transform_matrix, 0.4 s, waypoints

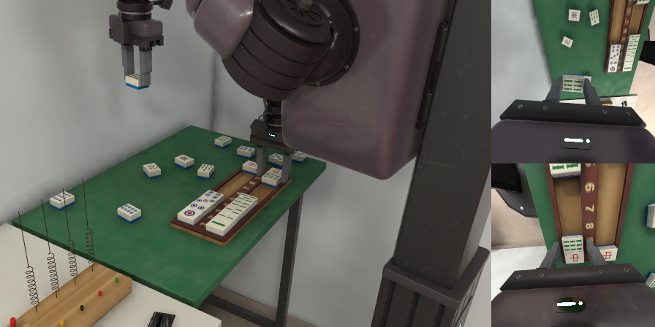R 329 -186 36, 0 0 -100, 99 17 0, 52. L 542 33 263, 0 0 -100, -100 0 0, 39. Base. Camera -237 686 568, 53 -72 -44, -78 -62 6
right matrix: -0.170 0.985 0.000 0.329 0.985 0.170 0.004 -0.186 0.004 0.001 -1.000 0.036; gripper: 0.052
left matrix: 0.003 -1.000 0.000 0.542 -1.000 -0.003 0.001 0.033 -0.001 0.000 -1.000 0.263; gripper: 0.039
base: 0.000 0.000 0.000

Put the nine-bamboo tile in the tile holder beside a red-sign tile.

right matrix: 0.087 0.996 0.000 0.365 0.996 -0.087 0.002 -0.202 0.002 0.000 -1.000 0.066; gripper: 0.051
left matrix: 0.046 -0.999 -0.001 0.483 -0.999 -0.046 0.001 0.000 -0.001 0.001 -1.000 0.209; gripper: 0.030
